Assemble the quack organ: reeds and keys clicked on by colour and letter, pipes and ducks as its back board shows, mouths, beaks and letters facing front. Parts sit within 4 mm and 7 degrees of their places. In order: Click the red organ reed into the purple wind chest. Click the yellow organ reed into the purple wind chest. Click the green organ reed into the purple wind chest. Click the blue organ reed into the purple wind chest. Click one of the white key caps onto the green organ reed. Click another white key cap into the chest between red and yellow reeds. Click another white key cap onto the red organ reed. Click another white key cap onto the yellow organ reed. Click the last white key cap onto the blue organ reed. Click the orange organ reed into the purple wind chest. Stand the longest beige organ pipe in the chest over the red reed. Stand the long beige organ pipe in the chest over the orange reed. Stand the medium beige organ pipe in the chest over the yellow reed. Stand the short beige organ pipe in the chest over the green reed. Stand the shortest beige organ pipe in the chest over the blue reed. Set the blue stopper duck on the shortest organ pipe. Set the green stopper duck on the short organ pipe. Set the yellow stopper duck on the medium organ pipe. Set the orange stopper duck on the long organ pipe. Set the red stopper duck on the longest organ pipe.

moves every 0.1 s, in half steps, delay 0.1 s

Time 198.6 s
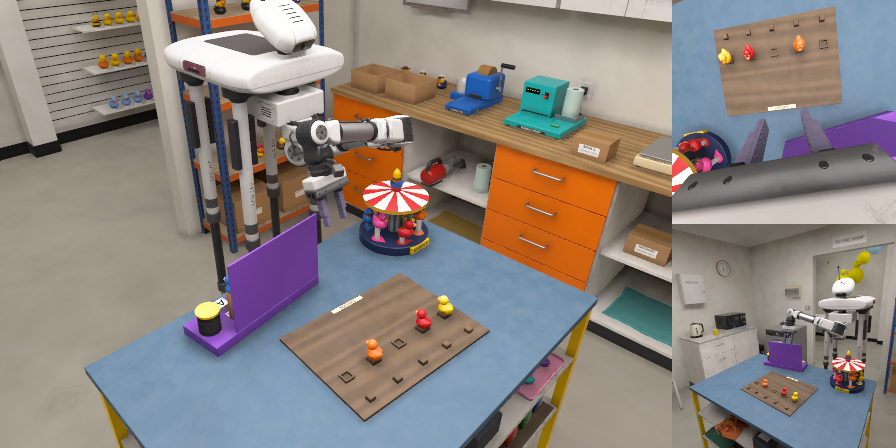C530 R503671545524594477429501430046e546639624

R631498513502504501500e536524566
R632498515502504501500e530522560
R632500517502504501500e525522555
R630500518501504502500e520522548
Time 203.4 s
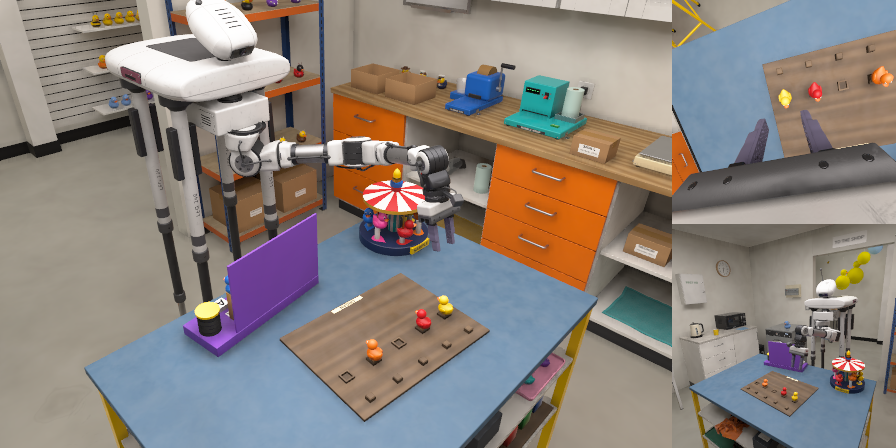C530 R571693542517596477422499437048e517661630

R507632494e502566508
R505612496
R504584499
R499548498
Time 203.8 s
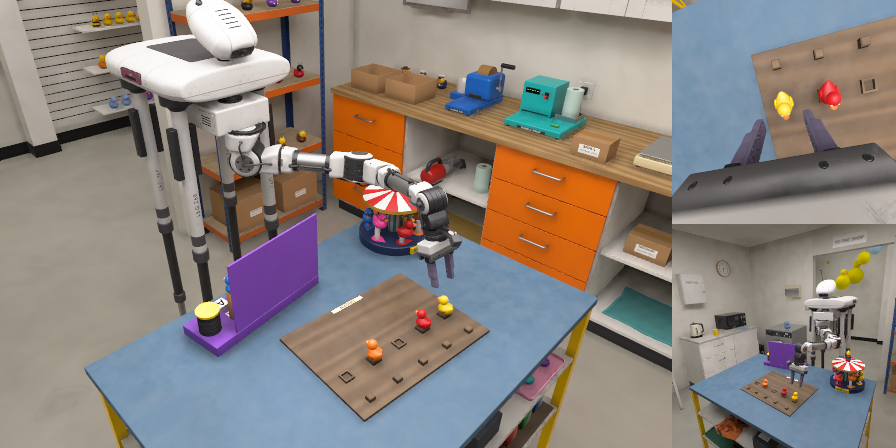C530 R572720541517596477423499437053e517674631

R498524501
hold
hold
hold
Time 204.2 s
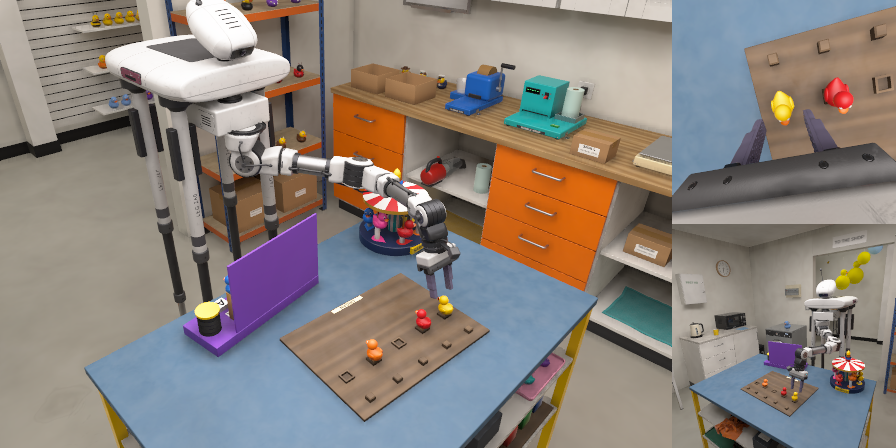C530 R572727541518596477423499437053e517678632

R506528492
R513556486
R514564485
R512546490500500500477
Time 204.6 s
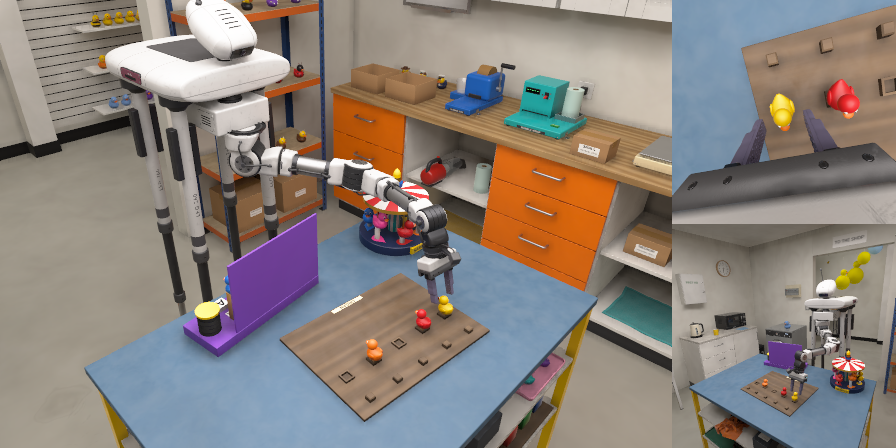C530 R573732539517596477422499437053e516681629

R505524494
R501510498
hold
hold
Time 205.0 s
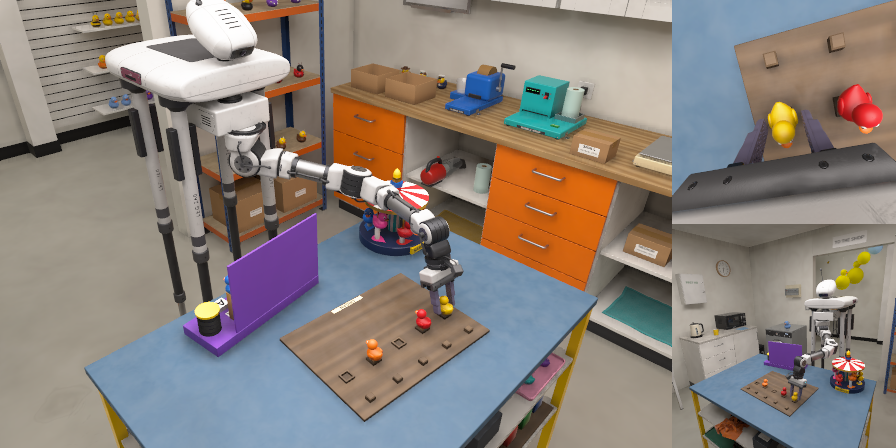C530 R575739538517596477423499437041e515684626

hold
hold
R500500500500500500494
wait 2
R500490500
R500476500e502482501
R494448500e504470507
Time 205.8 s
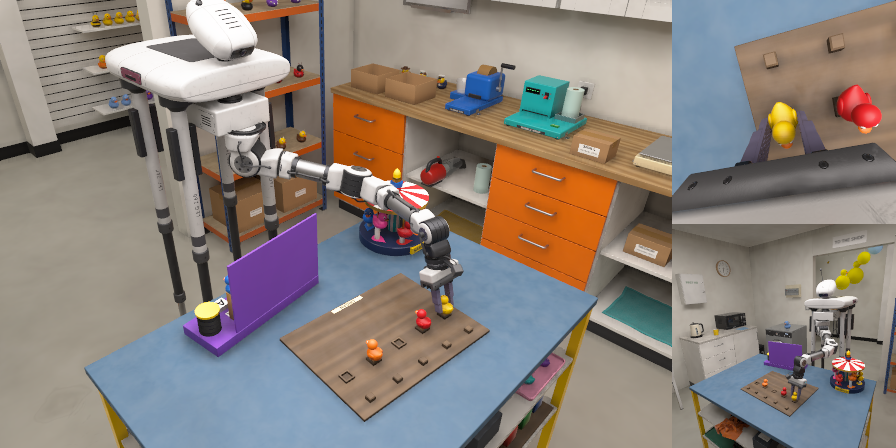C530 R575737538517596477422499437036e515683626

R482424501e506462515
R459402502500498500500e508456527
R435392500e508454533
R413394501500496500500e508454533
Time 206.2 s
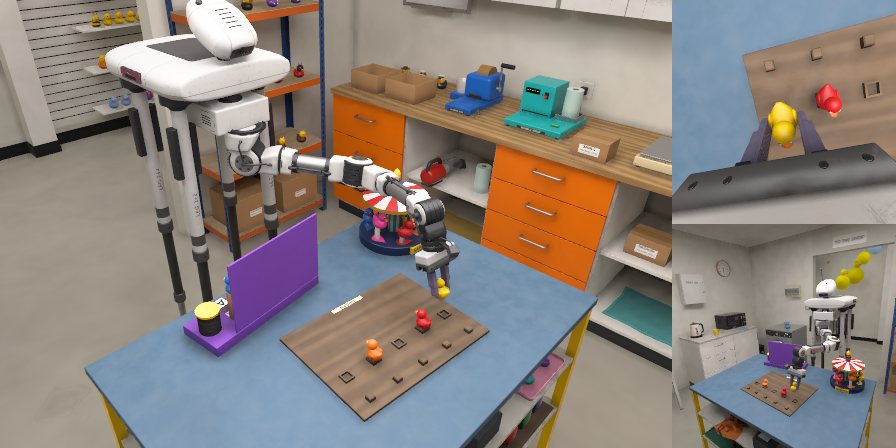C530 R569721538518596477423499436036e517676630

R401404504e505456532
R393412505501496502500e503458524
R385420507501494502500e500460523
R381426508501492502500
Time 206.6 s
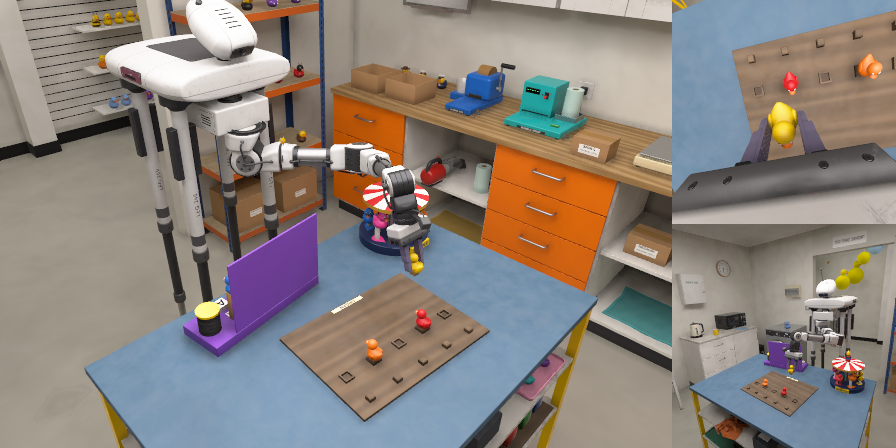C530 R549701539519595477425499434036e518667636

R378432509501494502500
R376438510501494502500
R372442513501494502500e495462497
R370446513501494502500e492448494
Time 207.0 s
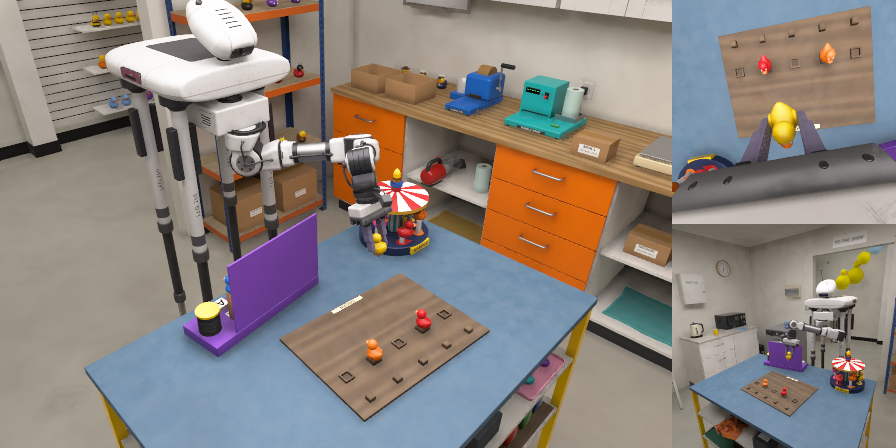C530 R524687541520595478428499430036e518660639

R369450514501494502500e486428496
R365458517501492502500e484434488
R364462519501492502500e485450477
R364468519501494502500e483458465
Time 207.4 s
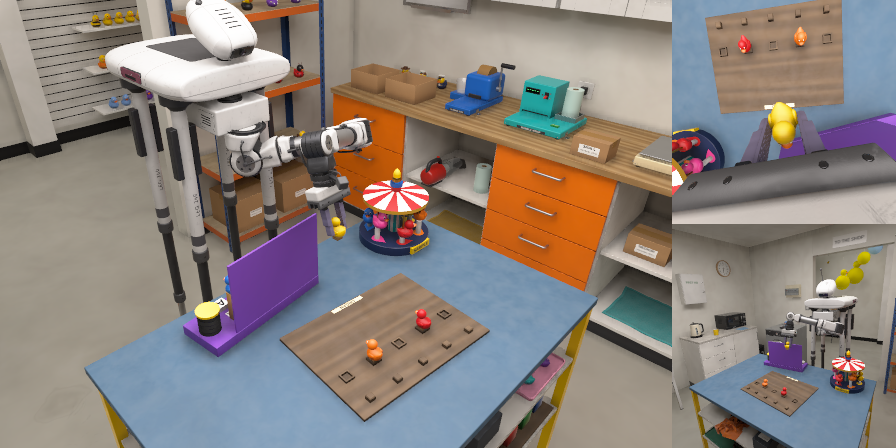C530 R497677545521596479432499427036e515648638

R362476520501494502500e482458459
R361488522501494502500e478460452
R363498524501494502500e476464447
R373522523e475472445
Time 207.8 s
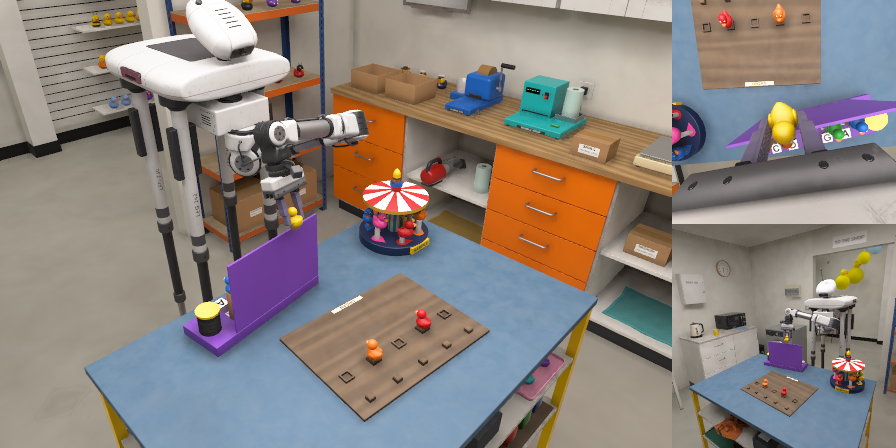C530 R469673550522596481435499424036e511639630

R389546520501498502500
R429580513501498502500
R470602503
R495602497
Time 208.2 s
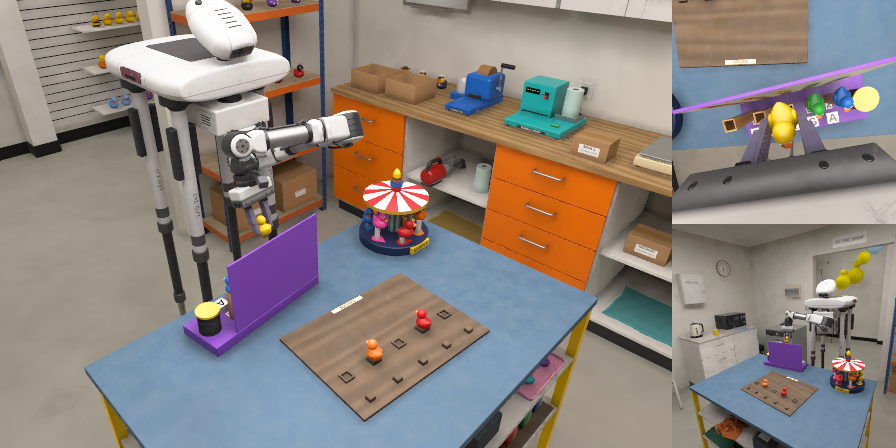C530 R450685553523596481437500423036e507636620

R503584495e508530493
R503550497e503516497
R502524499
hold
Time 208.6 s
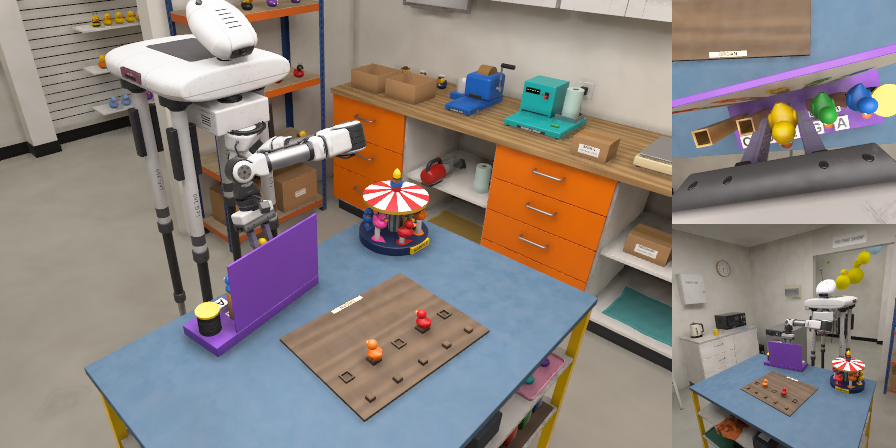C530 R450700552522596481437499423036e509643618

hold
hold
R500508500
R500516500
R498522501
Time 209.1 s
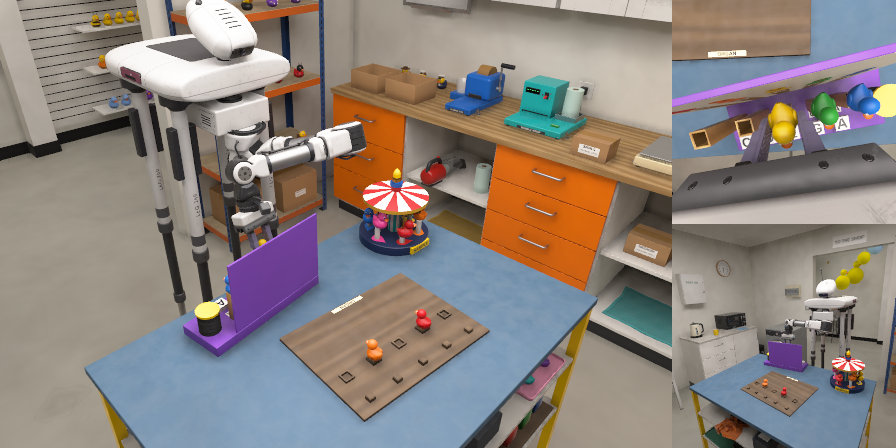C530 R451701552522596481437499423036e509643617

R498520501
R500514500
R500508500
R499504498
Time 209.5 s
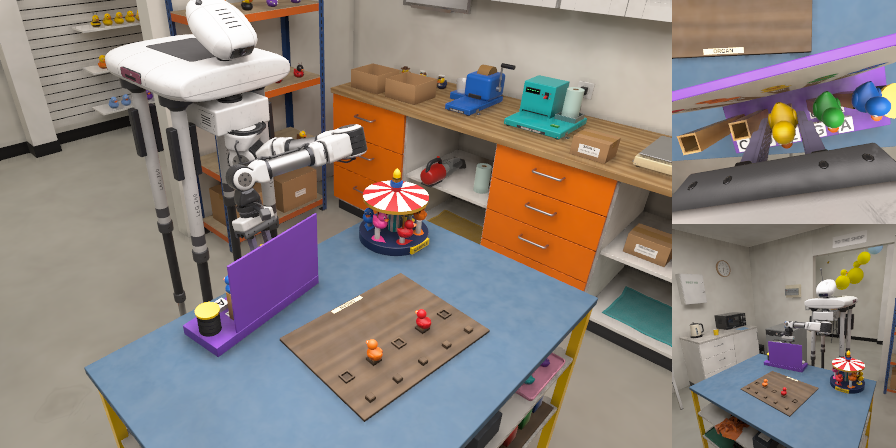C530 R450705553522596482437499423036e510645617

hold
hold
hold
R500502500500500500510
hold
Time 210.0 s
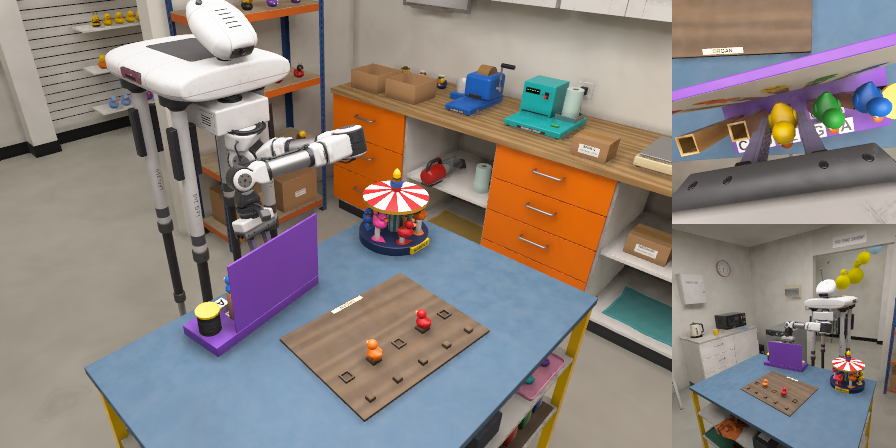C530 R450705552522596482437499423036e510646616

hold
R500500500
R498494501
R497484503
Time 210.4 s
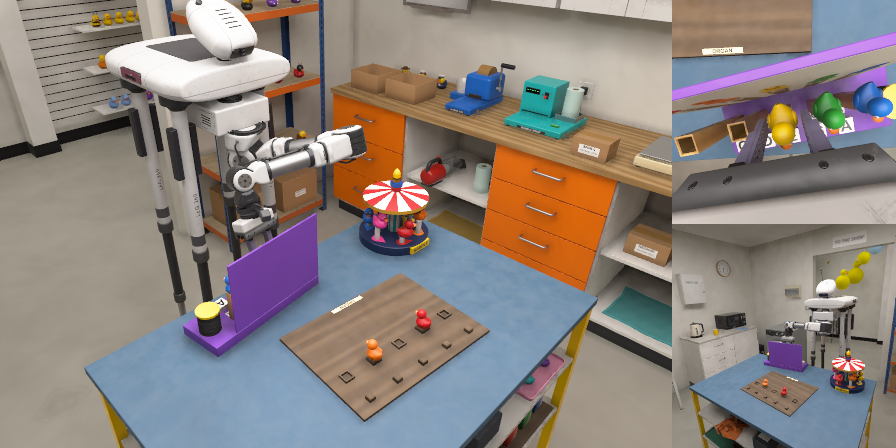C530 R450705552522596482437499423046e510646616

R495466504
R495440506
R502414499e491462513
R517396489500502500500e491458519
